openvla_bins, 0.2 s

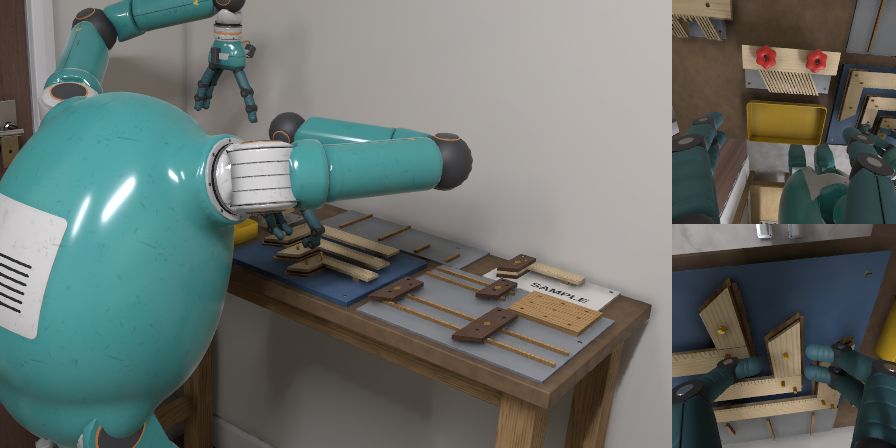R -79 34 1673, 3 86 51, -75 -32 58, 41, tips 0 -30 130, 12 29 131, -12 28 130. L -232 -243 1819, -6 94 34, 79 25 -56, 126, tips 0 75 145, 12 -74 147, -12 -74 147. Base. Camera 640, 5 -94 -34

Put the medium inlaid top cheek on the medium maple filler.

137 115 119 113 123 133 83 128 128 128 128 128 128 128 128 128 128 128 128 128 128 128 255 128 128 128 128 128 128 128 128 128 128 128 128
